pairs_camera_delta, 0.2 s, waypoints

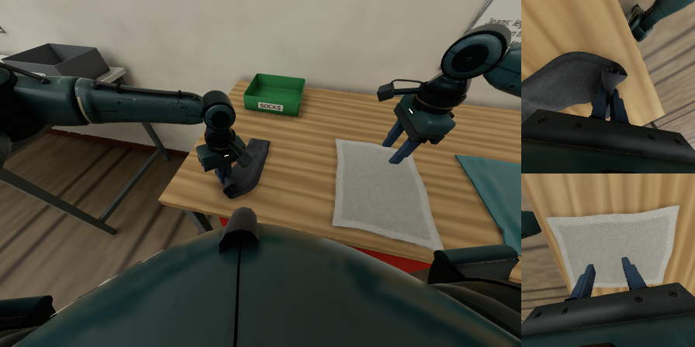R 325 -57 429, 0 61 79, 13 -79 60, 48. L -105 11 505, -9 66 75, -85 35 -41, 9. Base. Head -5 52. Camera 1276, 0 -61 -79

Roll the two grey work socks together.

R: position x=+0 y=+0 z=+0 rotation rx=+0.1 ry=+0.0 rz=+0.2 | L: position x=+8 y=-5 z=+2 rotation rx=-3.1 ry=-6.0 rz=-0.5 grip=-4 | base forward=+0 left=+0 turn_left=+0.0
